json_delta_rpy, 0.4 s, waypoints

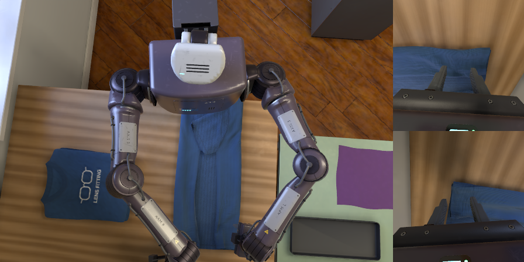R 636 -99 879, 4 -3 -100, -98 -18 -4, 46. L 600 122 878, -5 -21 -98, 97 -24 0, 46. Base. Camera 361 -26 2074, -14 2 -99, 5 100 1

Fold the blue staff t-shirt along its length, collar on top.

{"right": {"position": {"x": 16.6, "y": -7.9, "z": -26.1}, "rotation": {"roll": 1.3, "pitch": 5.2, "yaw": -16.6}}, "left": {"position": {"x": 69.8, "y": -15.9, "z": -26.9}, "rotation": {"roll": -2.0, "pitch": 3.7, "yaw": 7.5}}, "base": {"forward": 0.1, "left": 0.0, "turn_left": 0.0}}
